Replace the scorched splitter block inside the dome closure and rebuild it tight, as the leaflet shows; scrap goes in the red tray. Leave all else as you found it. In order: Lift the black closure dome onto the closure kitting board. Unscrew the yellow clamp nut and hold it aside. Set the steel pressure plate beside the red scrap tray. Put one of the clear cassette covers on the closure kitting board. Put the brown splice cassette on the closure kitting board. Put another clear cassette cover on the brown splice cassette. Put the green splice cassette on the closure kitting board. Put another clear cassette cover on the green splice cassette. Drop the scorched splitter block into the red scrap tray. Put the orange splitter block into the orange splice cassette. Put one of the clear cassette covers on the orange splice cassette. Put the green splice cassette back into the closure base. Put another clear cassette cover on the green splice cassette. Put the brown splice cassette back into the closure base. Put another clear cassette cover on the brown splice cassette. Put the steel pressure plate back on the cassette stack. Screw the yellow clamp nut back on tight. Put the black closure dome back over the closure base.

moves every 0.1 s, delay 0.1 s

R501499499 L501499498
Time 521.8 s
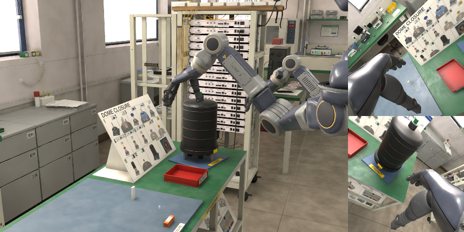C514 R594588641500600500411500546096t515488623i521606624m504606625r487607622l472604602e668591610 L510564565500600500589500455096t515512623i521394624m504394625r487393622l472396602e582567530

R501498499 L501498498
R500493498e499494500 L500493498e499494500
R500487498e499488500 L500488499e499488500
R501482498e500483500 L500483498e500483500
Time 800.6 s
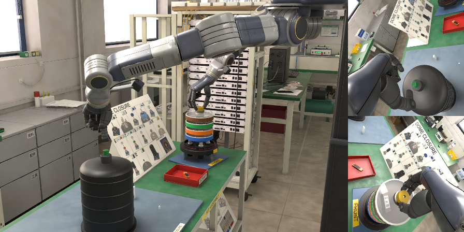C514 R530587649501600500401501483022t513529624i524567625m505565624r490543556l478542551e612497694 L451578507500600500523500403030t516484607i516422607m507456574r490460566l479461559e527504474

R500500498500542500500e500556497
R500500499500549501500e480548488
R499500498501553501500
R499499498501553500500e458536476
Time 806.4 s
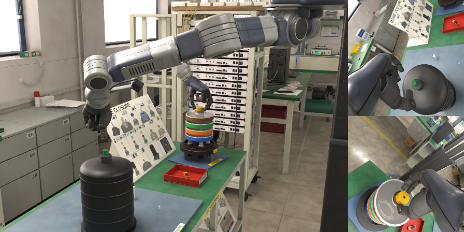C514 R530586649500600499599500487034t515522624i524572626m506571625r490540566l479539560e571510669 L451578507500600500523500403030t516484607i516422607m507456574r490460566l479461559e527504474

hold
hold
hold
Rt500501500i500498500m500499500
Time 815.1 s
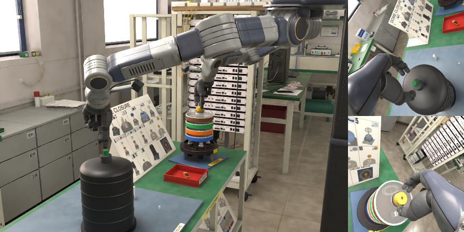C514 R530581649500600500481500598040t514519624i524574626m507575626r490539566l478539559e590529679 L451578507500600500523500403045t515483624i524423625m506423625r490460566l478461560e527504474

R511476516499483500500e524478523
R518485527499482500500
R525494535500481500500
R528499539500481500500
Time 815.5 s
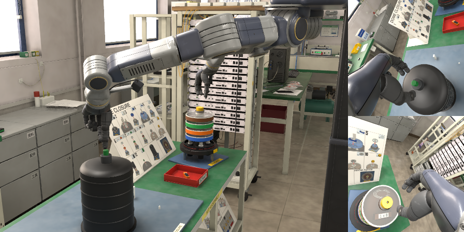C514 R536572658500600500456500590040t514519624i524574626m507575626r490540566l478539560e608522690 L451578507500600500523500403045t515483624i524423625m506422625r490460566l478461560e527504474

R528500540500481500500e569483515
R527501539500482500500e569481508
R527501539500482500500e569483500
R527501539500481500500e564482493 L501503500
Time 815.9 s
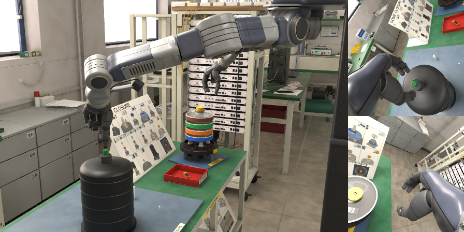C514 R548572675501600500432500574040t514519624i524574626m507575626r490540566l478539560e639514693 L451578507500600500523500403045t515483624i524423625m506422625r490460566l478461560e527504474

R527501539500481500500e558479489 L502512499
R527501539500482500500e547476487 L503520498
R526501539499481501500e535472487 L503523499
R525501538499481501500 L501521500
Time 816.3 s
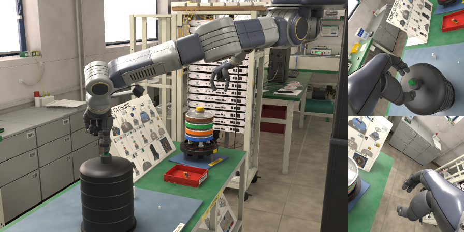C514 R560573692501600500414501552040t514519624i524574626m507575626r490540566l478539560e660503687 L452584507500600500523500403045t515483624i524423625m506422625r490460566l478461560e526509475

R523500536500484501500 L501516500
R518500528501487501500 L501510500
R510500514 L501504500
R504500503500498500500
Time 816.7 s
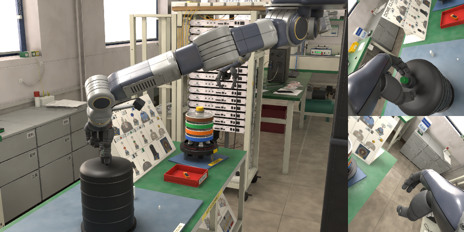C514 R568573706500600500405500532040t514519624i524574626m507575626r490540566l478539560e667499684 L452591507500600500523500403045t515483624i524423625m506422625r490460566l478461560e526512476

hold
hold
hold
hold
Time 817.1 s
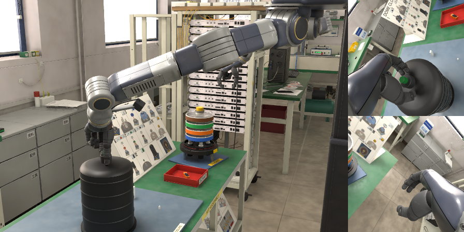C514 R568573706500600500405500531040t514519624i524574626m507575626r490540566l478539560e667499684 L452591507500600500523500403045t515483624i524423625m506422625r490460566l478461560e526512476

R500499499 L502499499
hold
R501500499
hold
hold
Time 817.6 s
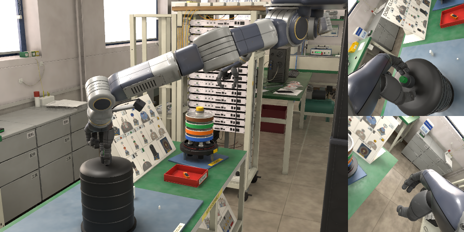C514 R568574706500600500405500531040t514519624i524574626m507575626r490540566l478539560e667499684 L452591506500600500523500403045t515483624i524423625m506422625r490460566l478461560e526512476

Lt500497500i500502500m500502500
Lt500495500i500505500m500505500
Lt500495500
Lt500496500i500505500m500505500
Lt500496500i500505500m500505500
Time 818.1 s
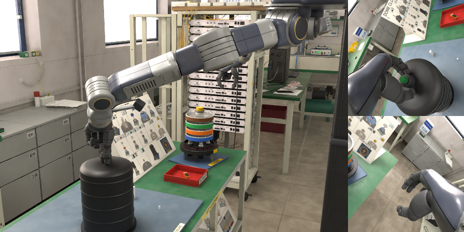C514 R568574706500600500405500531040t514519624i524574626m507575626r490540566l478539560e667499684 L452591506500600500523500403035t515478624i524429625m506428625r490460566l478461560e526512476

Lt500496500i500505500m500505500
Lt500496500i500505500m500505500
Lt500496500i500499500m500505500
Lt500498500i500502500m500501500
R501499499 Lt501488497i499506498m500505498r500500498l500500498
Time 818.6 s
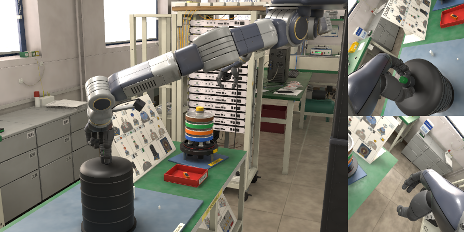C514 R568574706500600500405500531040t514519624i524574626m507575626r490540566l478539560e667499684 L452591507500600500523500403027t515474625i524432626m506432626r490460566l478461560e526512476

Lt501482494i499510497m500508496r500500497l501500497
hold
Lt502482495i499510498m499510497r500500497l501499497
Lr500500497
Lt502481495l500500498
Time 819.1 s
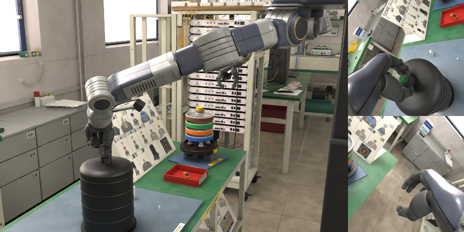C514 R568573706500600500405500531040t514519624i524574626m507575626r490540566l478539560e667499684 L452591507500600500523500403024t515473624i524434625m506433625r491460562l479460556e526512476

L501494499i498510497m500510496r500500497l500500498
L501488499t502480494l500500498
L501477500500501500500t502478493i498512497m500511496r499500497l500499498
L502466502501503500500t502475491i498513496m500513495r499499498l500499498
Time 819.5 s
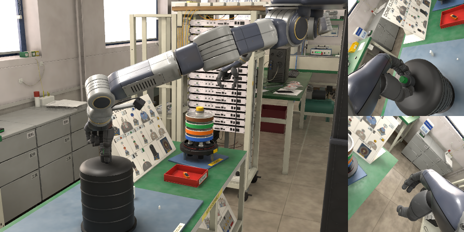C514 R568573706500600500405500531040t514519624i524574626m507575626r490540566l478539560e667499684 L452588506500600500523500403024t515473624i524434625m506433625r491460559l479460553e526509475

L510461512501504500500r500499498
L520462524500505500500l500499499
L527468533500505500500r500499499l500499499
L531475538500504500500
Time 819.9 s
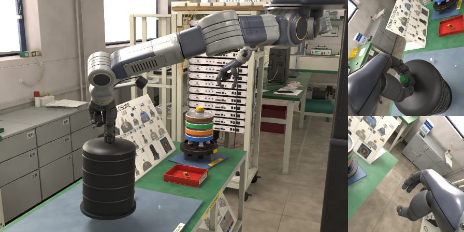C514 R568573706500600500405500531040t514519624i524574626m507575626r490540566l478539560e667499684 L457573513500600500516500401024t515472624i524434625m506434625r490459557l478459552e531498470

L532479540500504500500
L532480540500505500500t502476492r500498499
L530479540501505500500
L529478541501505500500
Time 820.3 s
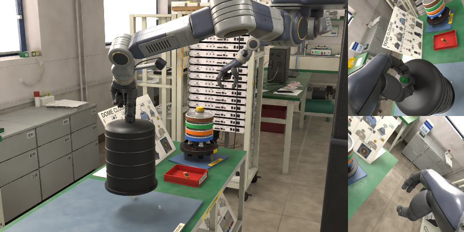C514 R568573706500600500405500531040t514519624i524574626m507575626r490540566l478539560e667499684 L471564531500600499509499400024t515472624i524434625m506433625r490457556l478458551e534488468

L528478542501505500500
L527477542501505500500e495490507
Re498497501 L526476542500505500500e492501507
L524476543500505500500e489503509
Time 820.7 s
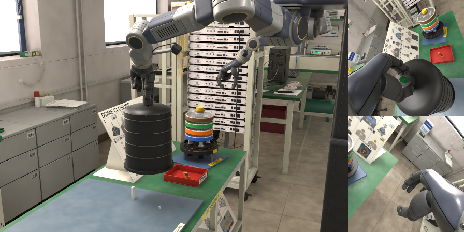C514 R568574706500600500405500531040t514519624i524574626m507575626r490540566l478539560e666499684 L483555550500600500501500400024t516472624i524434625m506434625r490457556l478458551e532484471

L523476543501504500500e485507512
L523476543501504500500e483508514
L523476542500505500500e480508519
L523476542500505500500e478507524
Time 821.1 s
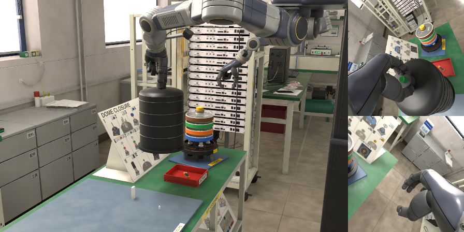C514 R568574706500600500405500531040t514519624i524574626m507575626r490540566l478539560e666498684 L493545569500600500494500400024t516472624i524434625m506434625r490457556l478458551e525486477

L524476543501505500500e478507526
L523476543501505500500e477505531
L523476542500504500500e479498533
L523476542500504500500e480496538
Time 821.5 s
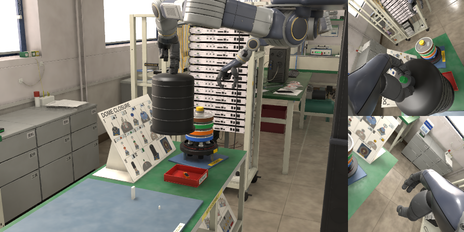C514 R568573706500600500405500531040t514519624i524574626m507575626r490540566l478539560e666498684 L503535588500600500487500401024t516472624i524434625m506434625r490457556l478458551e516487490

L523477543501505500500e483491540
L523478543501505500500e486487543
L523481544501505500500e489487545
L523486546501505500500
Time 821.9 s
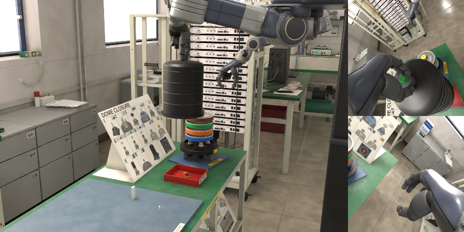C514 R568574706500600500405500531040t514519624i524574626m507575626r490540566l478539560e666498684 L513526608500600500480500402024t516472624i524434625m506434625r490457556l478458551e510483509

L522491546500504500500
L520494545500504500500
L518498541501504500500
L517500537501504500500
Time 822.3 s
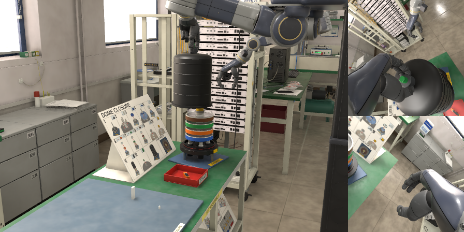C514 R568574706500600500405500531040t514519624i524574626m507575626r490540566l478539560e666498684 L522523629500600499473499404024t516472624i524434625m506434625r490457556l478458551e509480530

L514501532501504501500
L512501528501503501500
L511503523501502500500
L509504518
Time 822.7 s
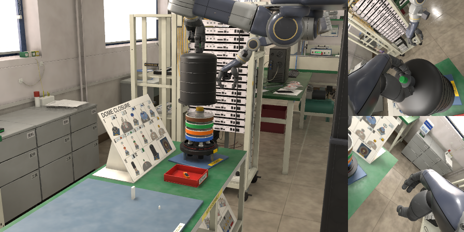C514 R568574706500600500405500531040t514519624i524574626m507575626r490540566l478539560e666498684 L528525644500600499468500405024t516472624i524434625m506434625r490457556l478458551e510481544

L506505511501501500500
L504505505
L502503501
hold
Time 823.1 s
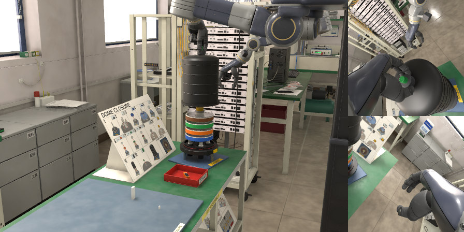C514 R568574706500600500405500531040t514519624i524574626m507575626r490540566l478539560e666498684 L531528649500600500466500406024t516472624i524434625m506434625r490457556l478458551e511482548

hold
hold
hold
hold
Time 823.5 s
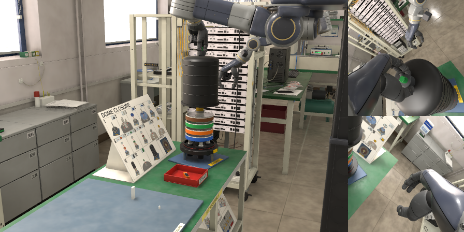C514 R568574706500600500405500531040t514519624i524574626m507575626r490540566l478539560e667498684 L531528649500600500467500406024t516472624i524434625m506434625r490457556l478458551e511483548

L501498497
hold
L500497497
hold
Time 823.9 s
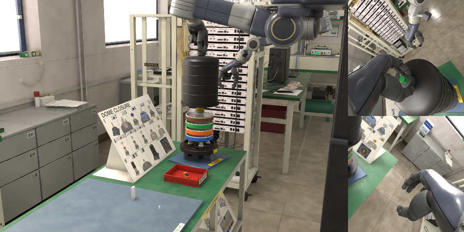C514 R568574706500600500405500531040t514519624i524574626m507575626r490540566l478539560e666498684 L531528649500600500467500406024t516472624i524434625m506434625r490457556l478458551e511482548

hold
L501506498t501476492
L501516498
L501526498
